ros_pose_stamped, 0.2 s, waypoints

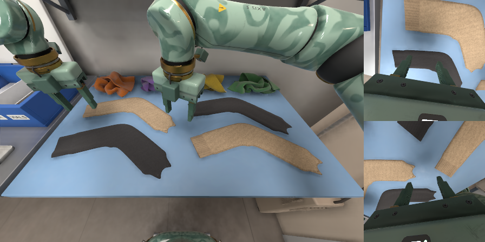R 486 8 913, 0 0 -100, -46 -89 0, 62. L 517 312 912, 0 -1 -100, 13 -99 1, 62. Base. Head 0 50. Camera 240 0 1167, 64 0 -77, 0 -100 0
right_pose: {position: {x: 0.4861, y: 0.0077, z: 0.9129}, orientation: {x: -0.971, y: 0.238, z: 0.001, w: 0.000}}
right_gripper: {position: 0.0621}
left_pose: {position: {x: 0.5175, y: 0.3118, z: 0.9122}, orientation: {x: 0.998, y: 0.065, z: -0.001, w: 0.004}}
left_gripper: {position: 0.0621}
base: {forward: 0.0000, left: 0.0000, turn_left: 0.000}
head: {pan: -0.001, tilt: 0.873}

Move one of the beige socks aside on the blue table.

right_pose: {position: {x: 0.5067, y: 0.0408, z: 0.8933}, orientation: {x: -0.960, y: 0.280, z: -0.003, w: 0.001}}
right_gripper: {position: 0.0551}
left_pose: {position: {x: 0.5301, y: 0.3309, z: 0.8935}, orientation: {x: 0.997, y: 0.078, z: 0.003, w: 0.004}}
left_gripper: {position: 0.0551}
base: {forward: 0.0001, left: 0.0001, turn_left: 0.000}
